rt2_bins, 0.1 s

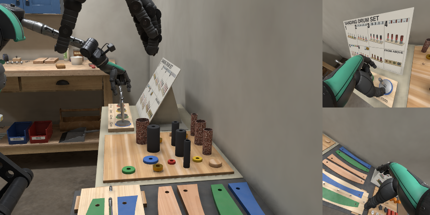R 417 -384 414, 0 0 -100, 100 0 0, 96, tips 15 -12 123, 21 106 124, 4 106 125, -13 107 122, -28 104 102. L 429 472 158, 22 -22 -95, -68 -73 0, 43, tips 15 -7 125, 15 -86 125, 6 -44 74, -10 -40 66, -21 -39 59. Base. Camera 439 -808 445, 12 95 -27, 99 -12 1

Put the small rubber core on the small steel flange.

0 128 128 128 128 128 128 0 128 128 128 128 128 128 128 128 128 128 128 128 128 128 128 128 128 128 128 128 128 136 128 130 128 127 127 128 128 128 131 128 128 128 128 128 128 128 128 128
